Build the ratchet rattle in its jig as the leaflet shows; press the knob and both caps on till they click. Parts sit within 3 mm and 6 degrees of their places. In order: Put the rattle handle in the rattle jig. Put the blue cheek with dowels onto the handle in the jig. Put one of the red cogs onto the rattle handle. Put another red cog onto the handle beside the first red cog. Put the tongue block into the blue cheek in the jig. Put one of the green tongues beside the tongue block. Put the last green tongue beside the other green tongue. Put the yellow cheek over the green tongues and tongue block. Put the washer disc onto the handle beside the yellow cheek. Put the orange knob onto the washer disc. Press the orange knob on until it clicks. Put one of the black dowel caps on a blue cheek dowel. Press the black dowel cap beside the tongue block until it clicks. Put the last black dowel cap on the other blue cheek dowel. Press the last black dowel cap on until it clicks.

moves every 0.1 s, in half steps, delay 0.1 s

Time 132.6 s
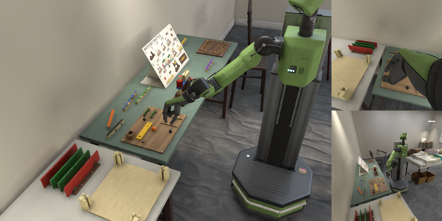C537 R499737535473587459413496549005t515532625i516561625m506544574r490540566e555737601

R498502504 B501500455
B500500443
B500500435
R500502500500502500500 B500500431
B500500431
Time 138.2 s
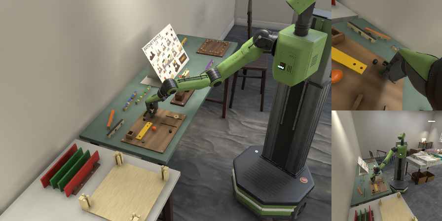C537 R473780606496600493409499541000t515541624i516554626m506544571r490540563e563742635

R500482498m500500497r500500497
R500472500502500500500
R500468500m500500497r500501497
R500464500502502500500
R500464500
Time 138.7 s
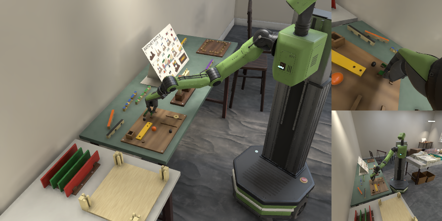C537 R473776606496600494409498542000t515542624i517554626m507544567r490540559e562741635

R500476498m500500497r500501498
R500492498
hold
R500502500m500501499r500501499
hold
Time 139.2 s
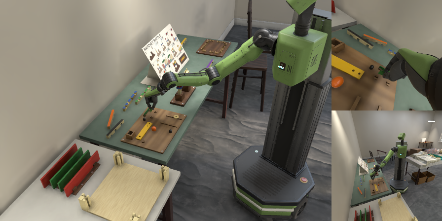C537 R473769606496600495409498542000t515542624i517554626m507544563r490542556e561739635

R500494500e500492502
R500478500e500476502
R500462500e500462500
R502452500e498456500
R500450500e498454500
R500454500e498456500
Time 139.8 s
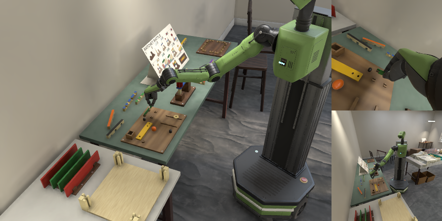C537 R473762606496600495410498543000t515542624i517554626m507545563r490543556e561732635

R500458500e500458500
R500460498e500458500
R500460500t502510496e500458500
R502464500e502460500
R500476500e504464502
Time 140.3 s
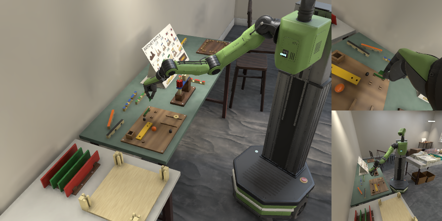C537 R473749606495600495410498543000t515541624i517554626m507545563r490543556e561721635

hold
hold
hold
hold
hold
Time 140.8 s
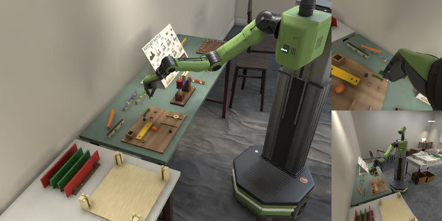C537 R473746606496600495409498542000t515541624i517554626m507545563r490543556e561716635

B500500498
B500500490
B500500474
R500500502 B500500457
R500502504 B500500444
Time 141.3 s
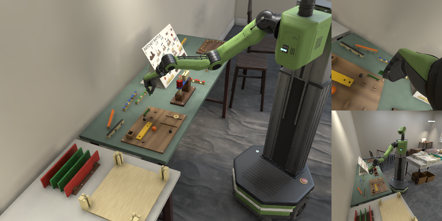C537 R473746616495600495412498547000t515541624i517554626m507545563r490543556e562716638

B500500436
R502502500t503511497 B500500431
R502500500 B500500432
B500500437
B500500448
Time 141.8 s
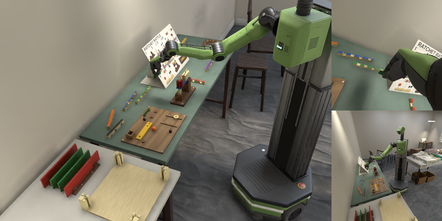C537 R481746662494600497426498567000t516541625i517554626m507545563r490543556e572716662

R499502498 B500500461
B500500478
R499502496
R500500496
hold
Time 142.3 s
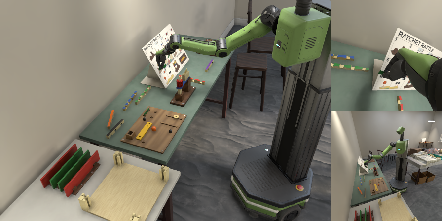C537 R487746680494600497433498574000t516541625i517554626m507545563r490543556e579716673

hold
hold
R513494479503494501500
R529484455503488503500
R550476438503484503500
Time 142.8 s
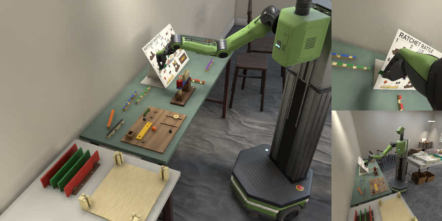C537 R488745677493600498430497572000t516542625i517554626m507545563r490543556e579717673

R564472430503482503500
R572474429503480503500
R574476433503482501500
R571478442503484501500
R566484451501486502500
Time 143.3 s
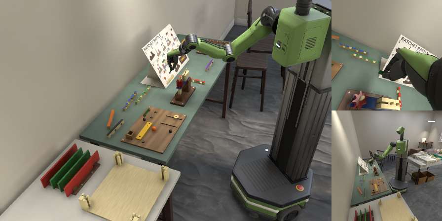C537 R504738662490600500421493560000t516542625i517554626m507545563r490543556e590725674

R557496461500488500500
R546510470499490498500
R527528482497494499500
R511542491497496499500
R502540495
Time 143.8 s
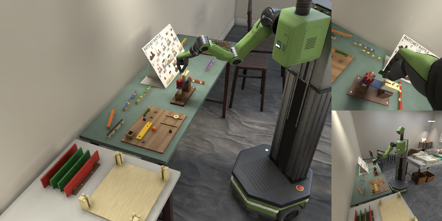C537 R518739653489599498415492552000t516542625i517554626m507545563r490543556e598730675

R498528496497498499500
R499516498
hold
hold
hold
R500508500
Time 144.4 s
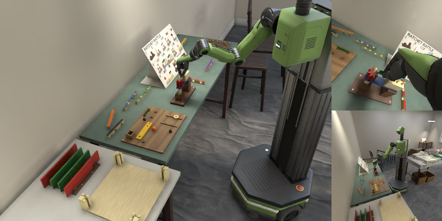C537 R518744652490599497414493551000t516542625i517554626m507545563r490543556e602732675

R500514500
R500514500
R500510500
R502508499
R502508499
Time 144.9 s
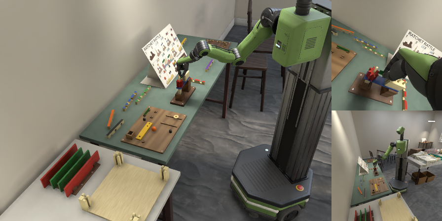C537 R518746653490599497414493551000t516542625i517554626m507545563r490543556e603732675

hold
hold
hold
R499506498
R499520498e497518497
R500534500e497534497
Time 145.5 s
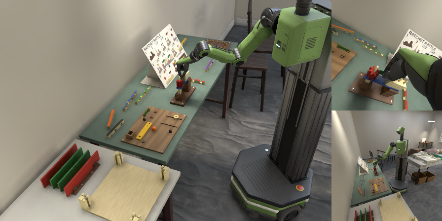C537 R518747653490599497414493551000t516542625i517554626m507545563r490543556e603733676

R500542500e495542498
R499536498500500500500e497536497
R499524498e497522499
hold
hold
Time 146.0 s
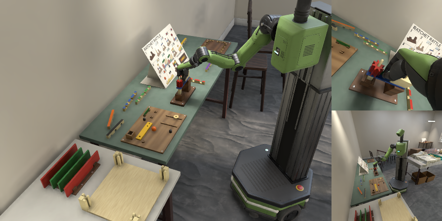C537 R518755652490599497414493551000t516541625i517554626m507545563r490543556e603741675

hold
hold
hold
R502502499
R503502501
hold
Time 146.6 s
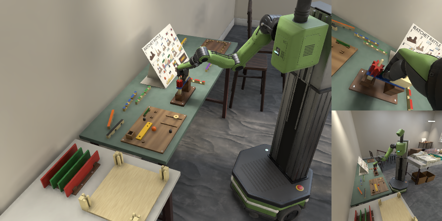C537 R518755653490599497414493551000t516542625i517554626m507545563r490543556e603741675

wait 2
Rt501505498i500495498
Rt500501500i500499500
Rt500498500i500501500
Rt500497500i500503500
Rt501496500i500504500
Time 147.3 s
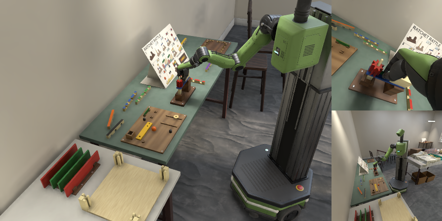C537 R519755653490599497414493551000t515540625i517555626m507545563r490543556e603741676

Rt500492500i499507500m500500502r500499502
Rt500494500i499505500m500497504r500499505
Rm500500505r500499506
Rm500500504r500499505
Rm500501507r500499505
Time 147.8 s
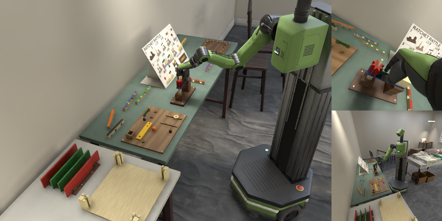C537 R518755653490599497414493551005t515533625i516562626m507543566r490542560e603741676

R502490499r500499504
R502468499503502501500m500500505
R498444501504502500500t499500500r500500502
R493426503504504500500
R473444513505504502500
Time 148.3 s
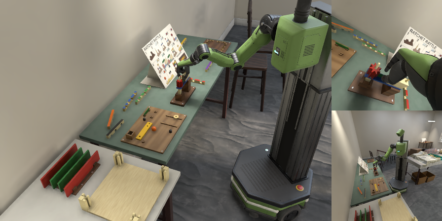C537 R519749653490599498415492551006t516532625i516562626m507544574r490540565e600740675

R439486530504504505500
R419526545502504506500
R416546552501504508500
R427550554501504508500
R443546550501502508500
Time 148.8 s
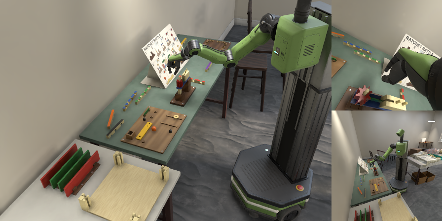C537 R503746661486599502417487555006t515532625i516562626m507544574r490541566e591735676

R462532538
R482516520
R496506506501500502500
R503504501
hold
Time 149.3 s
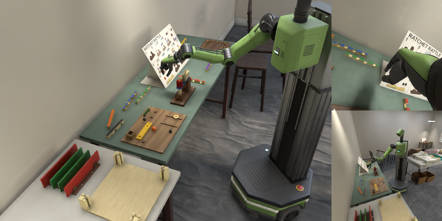C537 R494753669483598503418484555006t515532625i516562626m507544574r490541566e590733677

hold
hold
B500500509
B500500525
R498502496 B500500543
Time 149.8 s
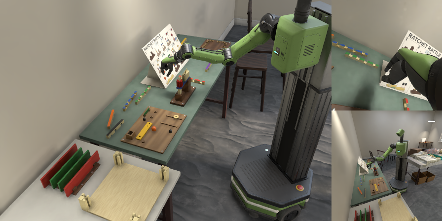C537 R494753668482598503418484555006t515532625i516562626m507544574r490541566e590733677

B500500556
R499502496500500500500 B500500564
B500500566
B500500563
B500500554
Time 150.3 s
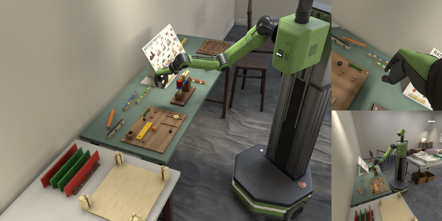C537 R485753631482598499408484537006t515532625i516562626m507544574r490541566e578733659

B500500540
B500500523
R502502502
R502502504
R500502502
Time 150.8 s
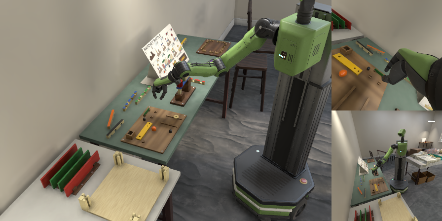C537 R484753608483598497404484525006t515532625i516562626m507544574r490541566e572733648

hold
hold
hold
hold
R476512505498506498500
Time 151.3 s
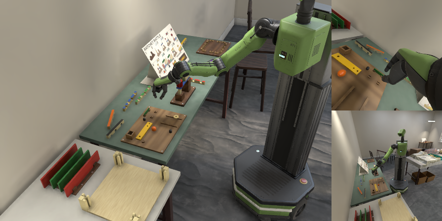C537 R484753609482598497405484525006t515532625i516562626m507544574r490541566e572733648

R451522511494512496500
R437532514492516494500
R435536516492516492500
R443534515492516492500
R455530513492514494500
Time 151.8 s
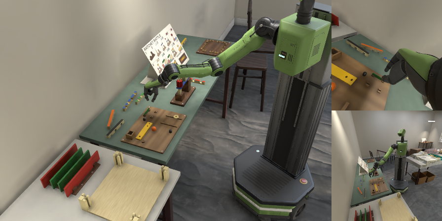C537 R470760612487599492408491537006t515532625i516562626m507544574r490541566e566729641

R471524510494510496500
R480516507496506496500
R490508505498504498500
hold
hold
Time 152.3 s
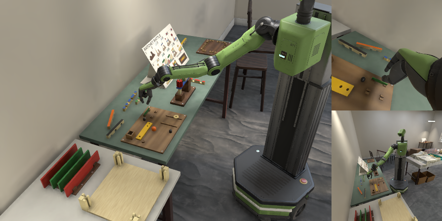C537 R464764613491599488410497544006t515532625i516562626m507544574r490541566e561723635

hold
hold
R500524500
R500546498498498500500
R500554496496498500500
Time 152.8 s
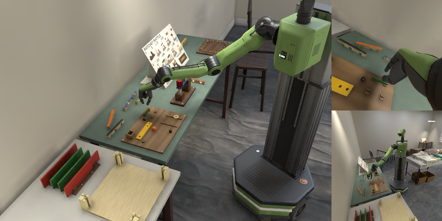C537 R464765613490599488410496544006t515532625i516562626m507544574r490541566e561723635

R498548498
R500542498498498500500
R500538496498498500500
R500532496
R498524498498500500500
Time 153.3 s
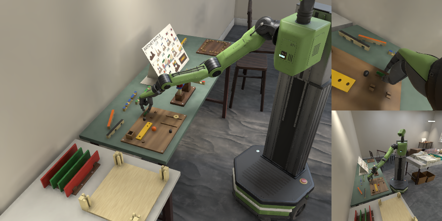C537 R464778612491598485409498542006t515532625i516562626m507544574r490541566e561724633

hold
R500504500500500500500
hold
Rt500506500i500494500
hold
Rt500506500i500494500
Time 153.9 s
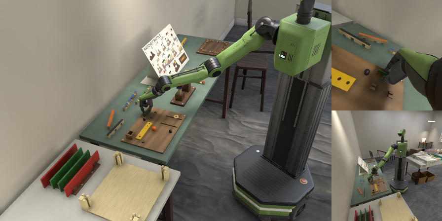C537 R464780612491598485409498542005t515533625i516562626m507544574r490541566e561724632

Rt500506500i501493500
Rt500505500
Rt501505498i501494498r500500499
Rt501509496i501491496m500500497r500500497
Rt501511496i502489496
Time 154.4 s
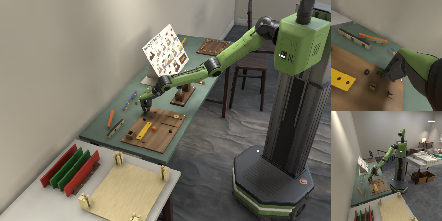C537 R464780612491598485409498542000t515540625i516554626m507544574r490541566e561724632

Ri502490496m500500497r500500497
Rm500500497r500500497
Rm500500497
Rm500500497r500500497
hold
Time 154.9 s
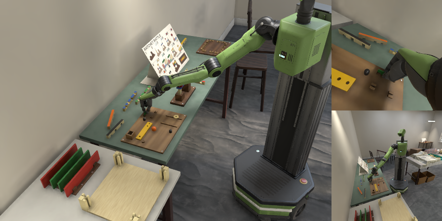C537 R464780612491598485409498542000t515541624i517553625m507544569r490541561e561724632

Rm500500497r500501497
hold
R498502498
Rm500500497r500501498
R500502498
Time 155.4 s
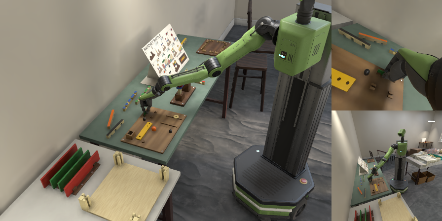C537 R464780612491598484409498542000t515541624i517553625m507544565r490542558e561724632

hold
hold
R500490500
R500476498502500500500
R500464498502502500500
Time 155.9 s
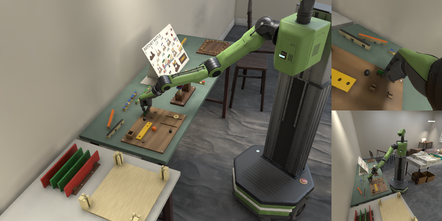C537 R464779612491598485409498542000t515541624i517553625m507544563r490542556e561724632

R504456496502500500500
R519450483506496500500
R536448468508490498500
R552452459510486495500
R560458457510486493500
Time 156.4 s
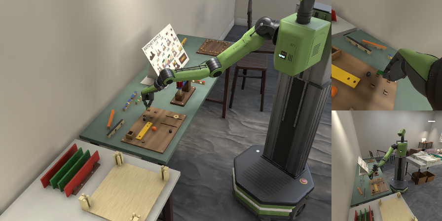C537 R469765608492599489407497538000t515541624i517553625m507544563r490542556e563726635

R558468463508486494500
R548476471506488496500
R529488482504494496500
hold
hold
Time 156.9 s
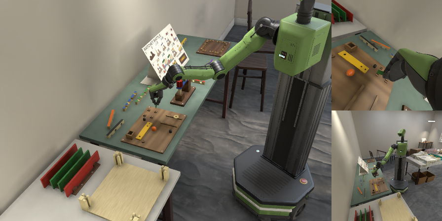C537 R481758602497600494404498529000t515541624i517553625m507544563r490542556e567731636

hold
Rt502510496m500501499r500501499
hold
B500500497
B500500486
B500500470
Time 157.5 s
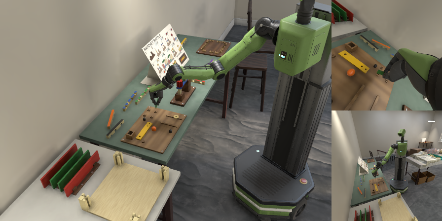C537 R481758601497600494404499529000t515541624i517553625m507545562r490543555e567731635

R500502504 B500500454
B500500443
R500502502 B500500434
B500500429
B500500428
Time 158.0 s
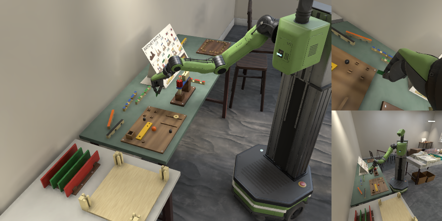C537 R482758629496600495410499543000t515541624i517553625m507545562r490543555e573731653

B500500430
B500500436
B500500445
B500500457
B500500472
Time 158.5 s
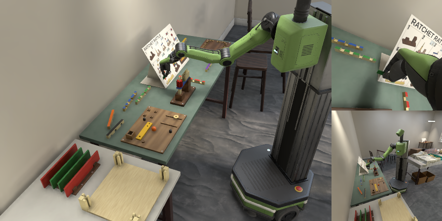C537 R493758676495600496423499564000t515541624i517553625m507545562r490543555e587731674

B500500488
R498502497
hold
hold
hold
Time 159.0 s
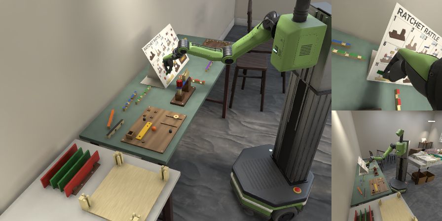C537 R498758687495600496428499569000t515541624i517553625m507545562r490543555e590731678

hold
R506488478498496501500
R514472452499492503500
R525456432498488504500
R533448422498486504500
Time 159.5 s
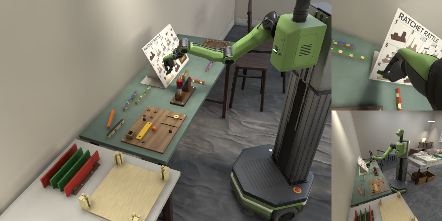C537 R499755682494600495426498567000t515541624i517553625m507545562r490543555e591732677

R541446420496486505500
R547446422496486505500
R549450429496486505500t503510497i501491497
R551458440496488505500
R547472449498490504500
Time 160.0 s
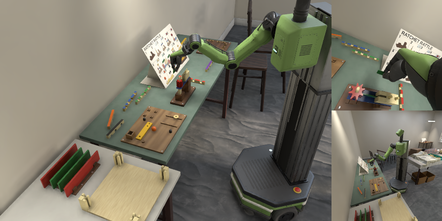C537 R510741663489599492418496557000t515541624i517553625m507545562r490543555e594736672

R541490460497492502500
R526516473497494499500
R512536486497496499500
R503538494
R501530497
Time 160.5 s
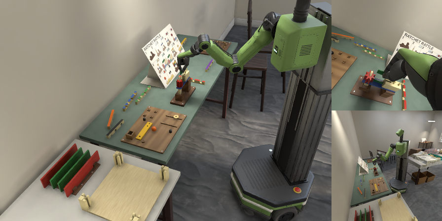C537 R519740654488599488415495552000t516541624i516554626m507545562r490543555e600741669

R499516498
hold
R500502500
hold
hold
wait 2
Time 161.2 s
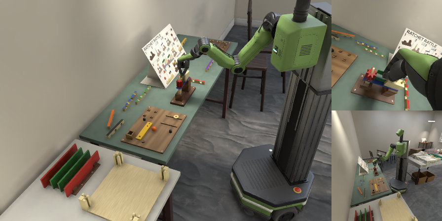C537 R519744654488598488414496552000t516541624i516554626m507545562r490543555e602742669

hold
R502502499
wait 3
R500508500
R500516500500498500500
R500516500
R499512498
R499508498
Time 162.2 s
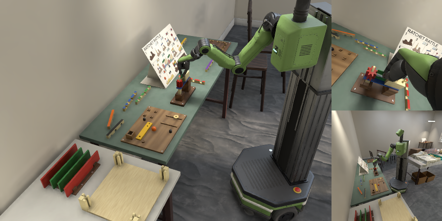C537 R519746654488599488414496551000t516541624i516554626m507545562r490543555e603743669

hold
R502506499
hold
R500504500
hold
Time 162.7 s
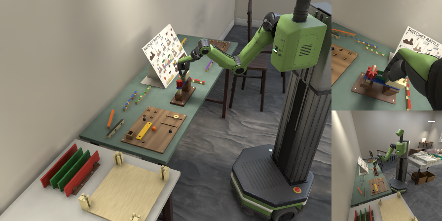C537 R519747654488598488414496551000t516541624i516554626m507545562r490543555e604743669

R500502500t501509496i502490496
hold
R500508500499502503500
R501518502496504505500
R501522502496504505500
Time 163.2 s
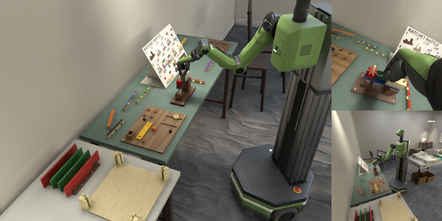C537 R519747654488598488414496551000t516541624i517553625m507545562r490543555e604743669

R501518502498502504500
R499512503498502504500
R501510502
hold
R498510501
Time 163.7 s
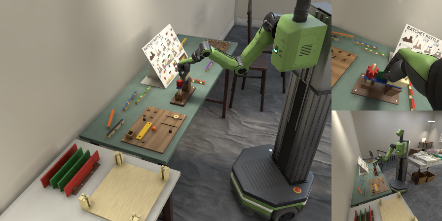C537 R519750654483597485416494554000t516541624i517553625m507545562r490543555e607744671

hold
hold
R500498500
R500488500
R500480500501500502500
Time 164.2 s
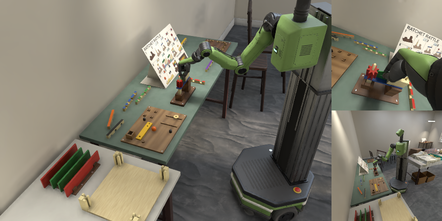C537 R519750654483597485416494554000t516541623i517553625m507545562r490543555e607744671

R500480500
R502488499
hold
hold
hold
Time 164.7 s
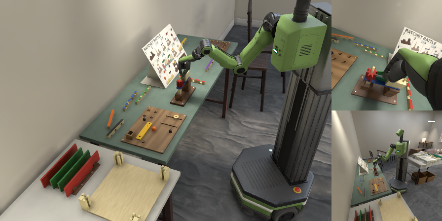C537 R519746654483597485416493554000t516541624i517553625m507545562r490543555e606744671

R502488503502502499500
R505476509503502501500
R512480521505504501500
R520494530505506501500
R522502533508506502500
